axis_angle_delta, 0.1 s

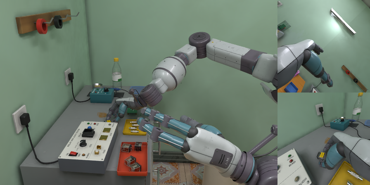R 882 -259 823, 57 33 -75, 50 -86 1, 24, tips 21 27 153, 22 89 155, 9 55 93. L 629 296 1139, 66 -74 10, -66 -64 -39, 119, tips 21 13 152, 30 -130 154, 6 -130 154. Camera 658 797 1405, 7 -92 -37, -100 -8 -1

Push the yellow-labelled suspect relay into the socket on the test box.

right position: 0.0 0.0 0.0; rotation: 0.53 -0.85 0.04 0.6; gripper: 2.4; thumb: 0.0 -0.1 0.0; index: 0.0 0.0 0.0; middle: 0.0 0.0 -0.1
left position: 0.0 0.0 0.0; rotation: -0.65 0.17 0.74 0.1
